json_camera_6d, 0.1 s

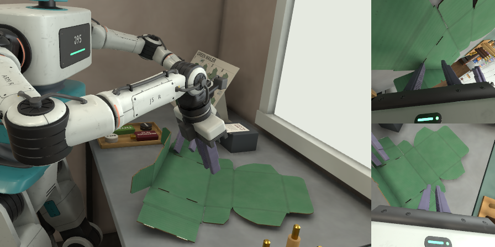R 64 103 861, 23 75 62, 57 42 -71, 15. L -3 80 1144, -30 79 -53, 78 -12 -62, 52. Base. Camera 536, 8 -93 -35
{"right": {"position": [0.064, 0.103, 0.861], "rotation": [0.791, -0.518, 0.326, 0.566, 0.416, -0.712], "gripper": 0.015}, "left": {"position": [-0.003, 0.080, 1.144], "rotation": [0.552, 0.597, 0.582, 0.779, -0.119, -0.616], "gripper": 0.052}, "base": [0.000, 0.000, 0.000]}

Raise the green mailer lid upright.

{"right": {"position": [0.101, 0.133, 0.830], "rotation": [0.876, -0.466, 0.120, 0.400, 0.566, -0.721], "gripper": 0.010}, "left": {"position": [-0.013, 0.094, 1.155], "rotation": [0.273, 0.666, 0.694, 0.918, 0.036, -0.395], "gripper": 0.055}, "base": [0.000, 0.000, 0.000]}
